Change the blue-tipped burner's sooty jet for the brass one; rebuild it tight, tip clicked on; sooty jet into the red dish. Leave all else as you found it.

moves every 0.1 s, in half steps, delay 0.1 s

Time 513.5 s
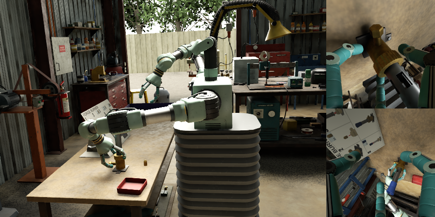C513 R464584690446584491550523417081t500451647i542524647m458524647e547521743 L428649617543582539471472591073t500544647i538478646m462477646e449581544

hold
hold
Lt500496500i496502500m503502500
L503496499500498500500t500495500m504503500
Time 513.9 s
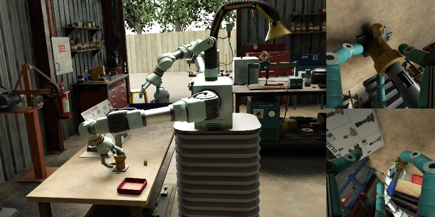C513 R464584690446584491550523417081t500451647i542524647m458524647e546522743 L428649616543582539471472592073t500544647i538478646m462477646e449581544

L504496498500496500500t500495500i496503500
L503496495502492501500t500499500i499501500m500501500
L504498493502482501500t500489497i487508496m513509497
L507498493500470500500t500474491i469518486m531519487
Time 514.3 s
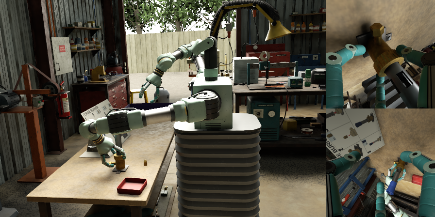C513 R464584690446584491550523417081t500451647i542524647m458524647e547522743 L428649616541582540469471591065t500540647i534480646m464478646e449581543

L511498490500448500500t500462482i458524473m544527473
L513500487499430502500t500466485i472516482m538526478
L517498485500418500500t500473490i489506495m526526486
L523494491502418501500t500482494i499498501m508525494
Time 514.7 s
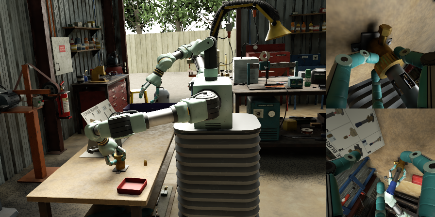C513 R464584690446584491550523417081t500451647i542524647m458524647e547522743 L429649616526582550441472576037t500535645i512495638m480475642e452582532

L521492492502422501500t500488497i506493504m497523499
L521494497502426501500t500495499i513489506m491517501e522494455
L521494501502430501500t500497500i515491506m491512502e520514465
L519494507502430501500t500499500i513493504m493509501e516532479
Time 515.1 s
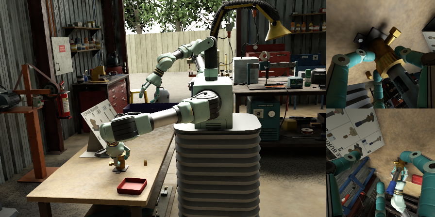C513 R464584690446584491550523417081t500451647i542524647m458524647e546521743 L431649614499582557413472540048t500537646i520488643m473477645e457580519

L518494509502430501500t500499500i509496502m494506500
L517494514500424500500t500499500i506497501m495504500
L517494514500418500500t500495499i500501500m500508499
L514494516502422501500t500490498i491505497m509512497
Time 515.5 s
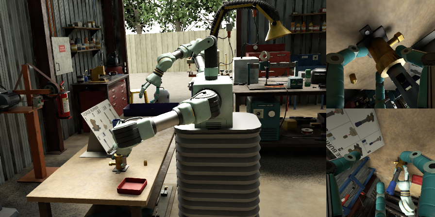C513 R464584690446584491550523417081t500451647i542524647m458524647e546521743 L434649615475583551404472499060t500539646i530482646m466478646e460585517

L510496511502438501500t500481494i481511492m520516492
L506496509501454503500t500475492i477513489m527520488e482512543
L507496507501462503500t500479493i487508494m520519491e476484544
L511496509499466502500t500486496i503499502m511517495e463430562
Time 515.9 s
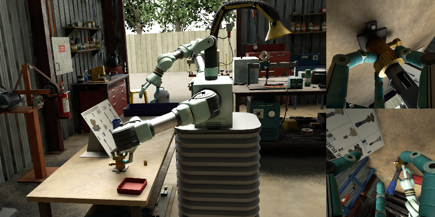C513 R464584690446584491550523417081t500451647i542524647m458524647e546521743 L435649617458582539411472464044t500537646i514492639m471478645e457590523

L511496512500466500500t500492498i511493505m502514498e452366593
L508496510497462501500t500495499i513491506m499511500e456328628
L506494506497458501500t500495499i512493504m497507500e471354631
L503494507496456502500i506497502
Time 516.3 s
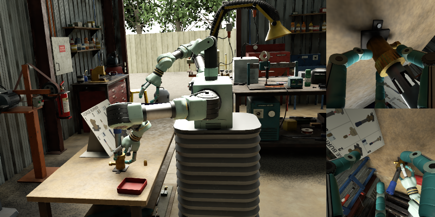C513 R464584689446584491550524417081t500451647i542524647m458524647e546521743 L436649618451582529421473445054t500541647i524486644m469480646e450572537

L502494508499450502500t500488497i497502498m505510498
L501496513499436502500t500482495i488507495m514515495
L502496515500420500500t500478493i483510492m519518492e497512609
L502496520499412502500t500481495i489506496m517518493e501514617
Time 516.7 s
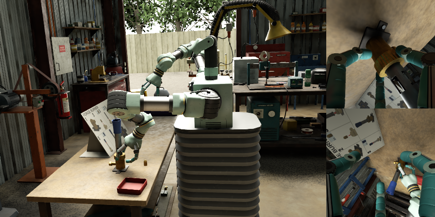C513 R464584690446584491550523417081t500451647i542524647m458524647e546521743 L436649619444582511444472422050t500539646i520488642m468479646e448563555

L500496522497410501500t500486496i499501500m512517495e505516608
L499496521497410501500t500491498i509495504m505515497e510520599
L495496518498408499500t501494499i512492505m500511499
L492496516500408500500t500496499i512493504m498507500
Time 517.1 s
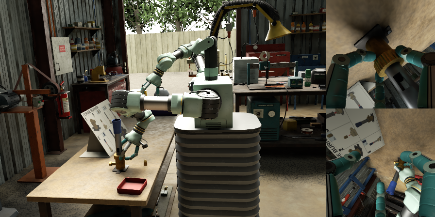C513 R464584690446584491550523417081t500451647i542524647m458524647e546521743 L436649621447582479494472404049t500539646i519490642m469480646e448566573

L490494515500408500500e511542561
L487496513500410500500t500491498i501500500m504508499e513550551
L487496509498422499500t500486496i492505497m511512496e513548544
L493498503498450499500t500478494i483510493m520517492
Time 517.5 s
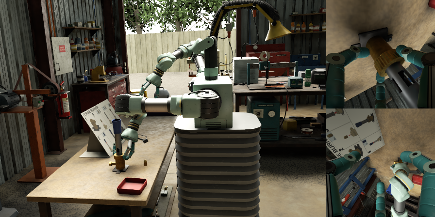C513 R464584690446584491550523417081t500451647i542524647m458524647e546520743 L434649624466582454546472416057t500540646i527485645m467481646e450572585

L500496500t500478493i484509493
Lt500482495i493504498m516516494
Lt500488497i505497503m509514496
Lt500492498i511494504m504512498
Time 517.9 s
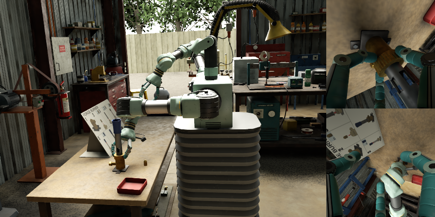C513 R464584690446584491550523417081t500451647i542524647m458524647e546520743 L433649624474582449558471424046t500538646i514492640m469479646e451576588

Lt500496499i514492504m499508499
Lt500497499i512493503m499505500e501514503
Lt500496499i507496502e500522500
L502496497500502500500t500496499i501500500m502504499
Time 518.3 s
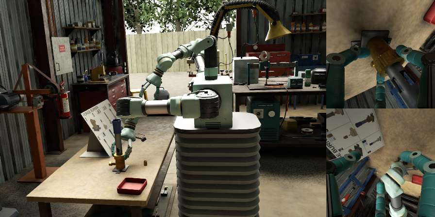C513 R464584690446584491550523417081t500451647i542524647m458524647e546520743 L434649624474582449558471424058t500540646i528484645m465480646e451576588

L502496497500506500500t500499500i496502499m501501500
L506496494500522500500t500501500i496502499m500499500
L511496490500554500500t500502500i499500499m498499500
L515496484502586501500t500503500i502499500m497498500
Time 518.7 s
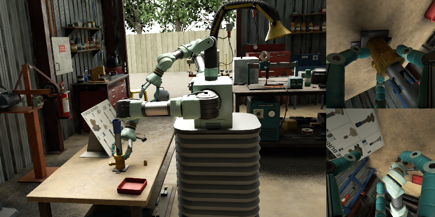C513 R464584690446584491550523417081t500451647i542524647m458524647e546521743 L434649624470582451551471419058t500541646i526485644m465479646e451578586

L516498479502604501500t500504500i506497501m496498500
L515498476500610500500t500504500i510494502m497499500
L512498474500610500500t500502500i509494502m499500500
L507498474500610500500t500499500i507496501e493470389
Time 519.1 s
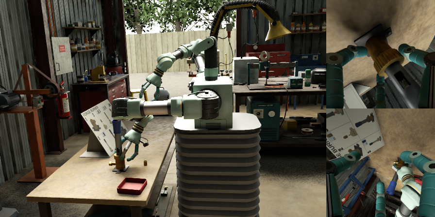C513 R464584690446584491550523417081t500451647i542524647m458524647e546521743 L436648622447582479494471404069t500545646i533481645m461478646e448574574

L502498475500610500500t500499500e499450386
L500498474500610500500i502499500e508432384
L497498475500610500500e518464364
L495498475501608498500e528500340
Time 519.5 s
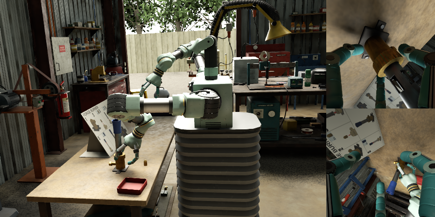C513 R464584690446584491550523417081t500451647i542524647m458524647e546520743 L435649618445582517435471430072t500545646i537478646m462478646e447566554

L491498477501606498500e537526346
L487498480501600498500e536512381
L487496487503580499500e525492431
L489494495503556499500e513478473
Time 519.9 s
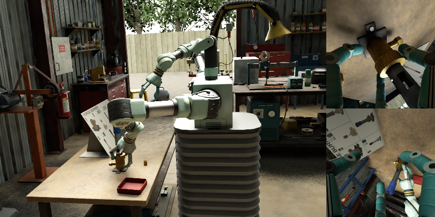C513 R464584690446584491550523417081t500451647i542524647m458524647e546521743 L434649615467583545406471483072t500545646i538478646m462478646e453567529

L493494500503540499500e504466498
L494496498502534501500
L495498497500534500500
L496500495500534500500
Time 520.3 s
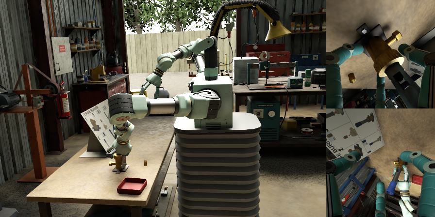C513 R464584690446584491550523417081t500451647i542524647m458524647e546521743 L433649615480582554405472508072t500545646i538478646m462478646e455562526

L493498496500532500500e493440552
L493496496500528500500
L494496501501524503500
L499496502502522501500
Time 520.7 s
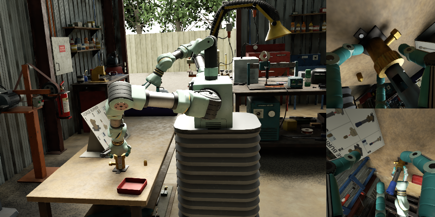C513 R464584690446584491550523417081t500451647i542524647m458524647e546521743 L432649615491582556408472526073t500545646i538478646m461477646e454552533

L500498500500522500500
L500498496501524498500
L499498497500524500500e502556475
L499498497500524500500
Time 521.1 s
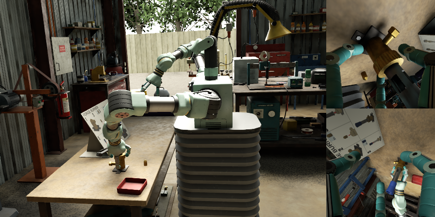C513 R464584690446584491550523417081t500451647i542524647m458524647e546521743 L431649615499582557412471539072t500545646i538478646m461478646e454559528

L498496499500524500500
L497496501500526500500e499546494
L492498502500542500500e494560506
Re492500497 L489498502500560500500e488574526
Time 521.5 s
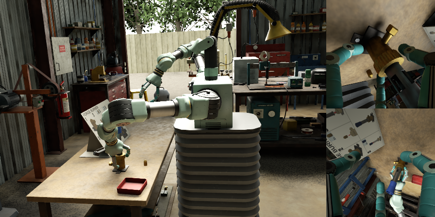C513 R464584690446584491550523417081t500451647i542524647m458524647e546521743 L431648615508582556420472552072t500545646i538478646m461478646e454567526

L485498505500578500500e483572553
L486498507502590501500e475566584
L488498511503590499500e471546609
L496498510501564498500e479526589
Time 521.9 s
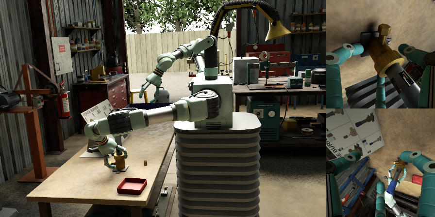C513 R464584690446584491550523417081t500451647i542524647m458524647e546521743 L428649616532582547453471583072t500545646i538478646m461478646e452579533

L501494506501534498500
hold
L503498495
hold
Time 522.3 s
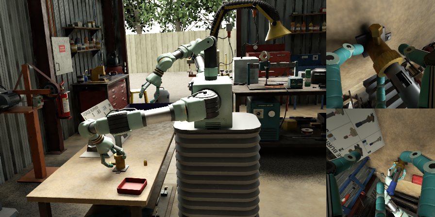C513 R464584690446584491550523417081t500451647i542524647m458524647e546521743 L428648617543582539472471592072t500545646i538478646m461478646e449582544

Lt500496500i497502500m503502500
L503498499500498500500t500495500i496502500m504503500
L503498499500496500500t500495500
Lt500495500i496502500m501500500
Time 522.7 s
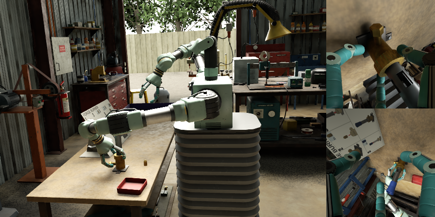C513 R464584690446584491550523417081t500451647i542524647m458524647e546521743 L428649617543582539471471591066t500541646i535480646m464479646e449582544

L503496495499492502500t500490498i488507497m513508497
L506496494499484502500t500476492i471517488m531519487
L507498493500470500500t500464483i460523474m544527473
L509500489500448500500t500468487i473515484m536525480
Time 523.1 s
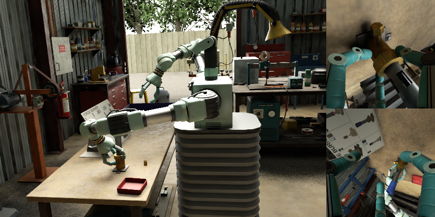C513 R464584690446584491550523417081t500451647i542524647m458524647e546521743 L428648617540582541465472589047t500538646i516490640m470478645e450582542

L512500484502428501500t500476491i491505496m524523487
L517498485501418503500t500483495i498499502m512523494
L518498487502418501500t500489497i507495504m503519497
L518498490500420500500t500494499i513492505m497514500
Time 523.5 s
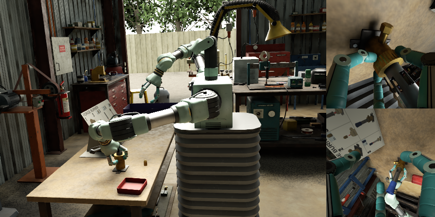C513 R464584690446584491550523417081t500451647i542524647m458524647e546521743 L430649616519582553432472568044t500538646i514491641m473477645e454583528

L518498495501424498500t500496499i513493504m497510500e525506450
L520496498500426500500t500498500i511494503m498507500e522526466
L519496503501428498500t500496499i505498501m501508499e516530479
L518496505502428501500t500491498i497502499m507511497e509530494
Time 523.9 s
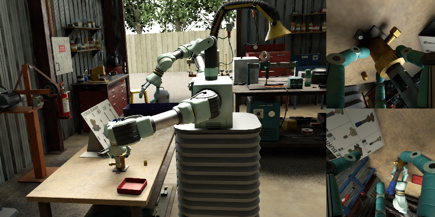C513 R464584690446584491550523417081t500451647i542524647m458524647e546521743 L432649615493583556409472530058t500540646i528484645m466479647e459584518

L517496506502422501500t500484496i487508495m515515494
L518496509500416500500t500478493i480511491m523519489
L514496511503424499500t500480494i486508494m521518491
L511496509503440499500t500480495i493504498m519519492
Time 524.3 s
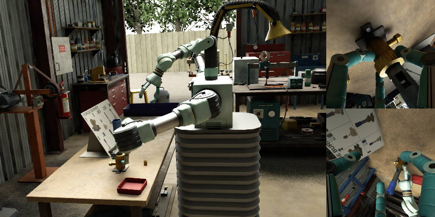C513 R464584690446584491550523417081t500451647i542524647m458524647e546521743 L434649616468582546405471485045t500538646i514492640m469479646e459589518

L508496505502456501500t500485497i504497504m510517496e482504539
L507496507500462500500t500489498i508495504m504515498e472466548
L508496510500466500500t500492498i510494504m502512499e458406566
L510498511500464500500t500494499i510495503m501509500e450352601
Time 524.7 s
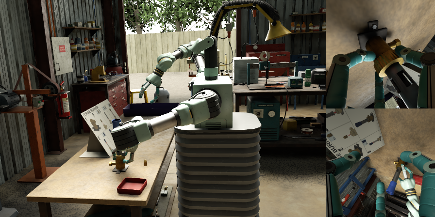C513 R464584690446584491550523417081t500451647i542524647m458524647e546521743 L435648617456582536414472458049t500538647i518489643m469478646e456591525

L506498509499460502500t500494499i508496502m501507500e457326627
L505496508499456502500t500494499i506497501m500505500e472364629
L503496507497454501500t500492498i501499500m501507499e486440600
L502494511498442499500t500488498i497501499m503509498e489498583
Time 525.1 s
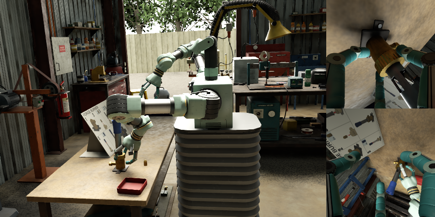C513 R464584690446584491550523417081t500451647i542524647m458524647e546521743 L436649618448582524427472438057t500540647i527484645m469479647e449565545

L502496515498428499500t500485497i492504498m508513497
L503496518500416500500i491505497m510514496
L500498522500410500500t500488497i496503499m507514497
L499498521500408500500t500492498i502499501m504512498
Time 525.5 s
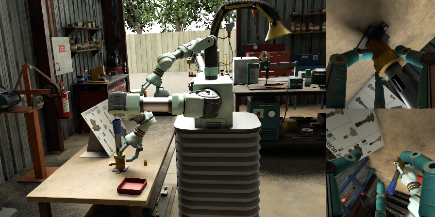C513 R464584690446584491550523417081t500451647i542524647m458524647e546520743 L436648620443582499460472413050t500538647i520488643m469478646e447566561

L496498521500408500500t500494499i506496502m502509499
L494496517500410500500t500494499i507496502m501507499
L490496515500410500500t500495499i506496501m500506499
L487496513500410500500i505497501m500505500
